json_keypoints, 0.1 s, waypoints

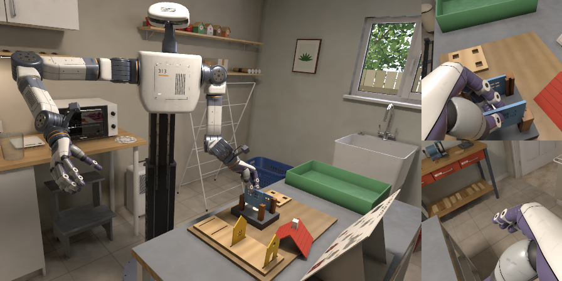R 599 -332 1170, 28 71 -64, 93 -37 0, 96, tips 15 -12 123, 21 106 124, 4 106 125, -13 107 122, -28 104 102. L 468 285 998, 45 21 -87, 46 -89 3, 0, tips 15 -38 124, 24 -53 126, 6 -53 125, -10 -41 60, -21 -41 55. Base. Camera 1392 -275 1515, -89 34 -29, 34 94 7
{"right": {"points": [564.7, -416.8, 1247.4, 545.1, -309.9, 1170.2, 652.7, -353.2, 1170.0], "thumb": [15.0, -12.0, 123.1], "index": [21.1, 105.7, 124.2], "middle": [4.0, 106.2, 125.3], "ring": [-12.5, 106.7, 121.6], "little": [-28.1, 104.4, 102.2]}, "left": {"points": [414.6, 260.2, 1102.0, 473.0, 276.0, 997.9, 463.7, 293.9, 997.3], "thumb": [15.1, -38.1, 124.0], "index": [24.1, -53.0, 125.7], "middle": [6.1, -53.5, 125.0], "ring": [-9.7, -41.0, 60.3], "little": [-21.0, -40.8, 55.3]}, "base": [0.0, 0.0, 0.000]}

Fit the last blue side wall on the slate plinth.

{"right": {"points": [564.4, -417.5, 1246.7, 545.4, -310.0, 1170.2, 652.7, -354.0, 1169.5], "thumb": [14.9, -11.9, 123.1], "index": [21.1, 105.6, 124.3], "ring": [-12.6, 106.7, 121.6]}, "left": {"points": [414.5, 260.3, 1075.0, 472.9, 276.0, 970.9, 463.8, 293.8, 970.3], "thumb": [15.9, -45.8, 121.4], "index": [22.7, -48.9, 124.5], "middle": [5.6, -48.7, 123.1], "ring": [-9.7, -42.1, 57.3], "little": [-21.1, -40.3, 54.0]}, "base": [-0.2, 0.3, 0.000]}
